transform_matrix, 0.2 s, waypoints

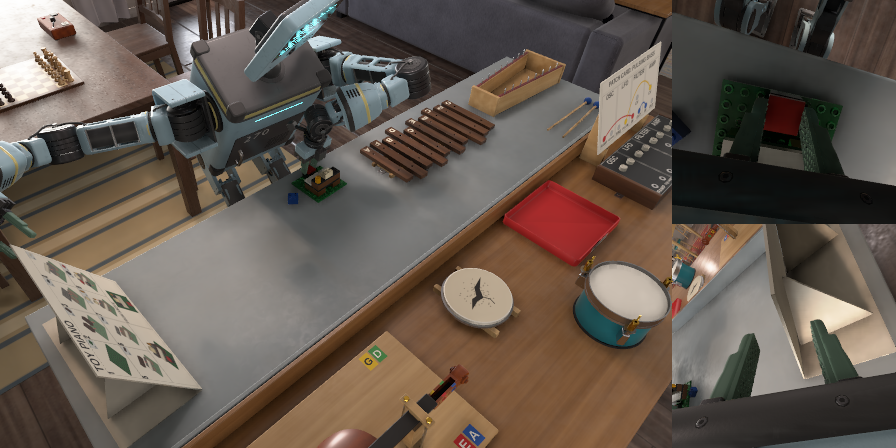R 281 -752 236, 79 36 -49, 9 -86 -50, 48. L 260 46 45, -25 -2 -97, -12 99 0, 31. Base. Camera 1292 -658 1039, -55 44 -71, 62 79 0
right matrix: 0.603 0.087 0.793 0.281 -0.350 -0.864 0.362 -0.752 0.716 -0.496 -0.491 0.236; gripper: 0.048
left matrix: -0.961 -0.117 -0.252 0.260 -0.114 0.993 -0.025 0.046 0.253 0.005 -0.968 0.045; gripper: 0.031
base: 0.000 0.000 0.000

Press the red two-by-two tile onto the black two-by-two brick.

right matrix: 0.603 0.087 0.793 0.281 -0.350 -0.864 0.362 -0.753 0.716 -0.496 -0.491 0.236
left matrix: -0.961 -0.117 -0.251 0.259 -0.114 0.993 -0.025 0.045 0.252 0.005 -0.968 0.048; gripper: 0.000
